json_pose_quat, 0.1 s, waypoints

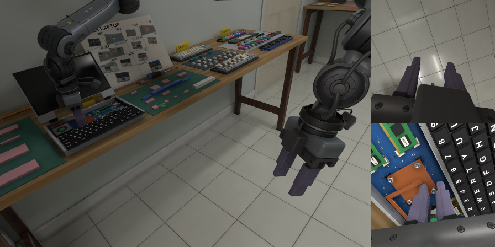R 633 -370 24, 0 0 -100, 54 84 0, 15. L 650 322 77, 19 -18 -97, -70 -72 0, 43. Base. Camera 1021 334 446, -69 -46 -55, -51 86 -8
{"right": {"position": [0.633, -0.370, 0.024], "rotation": [0.001, 0.280, 0.960, 0.002], "gripper": 0.015}, "left": {"position": [0.650, 0.322, 0.077], "rotation": [0.048, 0.918, -0.373, 0.122], "gripper": 0.043}, "base": [0.000, 0.000, 0.000]}

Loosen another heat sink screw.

{"right": {"rotation": [-0.001, 0.274, 0.962, -0.002], "gripper": 0.000}, "left": {"position": [0.650, 0.321, 0.077], "rotation": [0.050, 0.919, -0.372, 0.123]}}
